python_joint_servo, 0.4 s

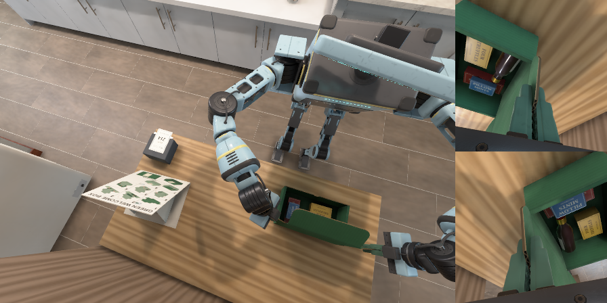R joints 134 35 -100 75 -64 71 -36, 631 -165 980, 10 40 -91, -96 29 2, 2. L joints 134 31 -101 68 -59 73 -45, 645 152 982, 7 -42 -90, 98 20 -2, 2. Torso joints 363. Base. Camera 699 -256 1771, -32 -16 -94, -27 96 -7
right.servo_j([2.340, 0.616, -1.748, 1.318, -1.109, 1.243, -0.634])
right.gripper.move(0.002)
left.servo_j([2.339, 0.536, -1.767, 1.183, -1.032, 1.277, -0.787])
left.gripper.move(0.002)
torso.move(0.363)
base.move(0.000, 0.000, 0.000)

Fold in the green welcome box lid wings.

right.servo_j([2.431, 0.668, -1.842, 1.528, -1.231, 1.097, -0.172])
right.gripper.move(0.000)
left.servo_j([2.442, 0.603, -1.888, 1.417, -1.111, 1.089, -0.364])
left.gripper.move(0.000)
torso.move(0.362)
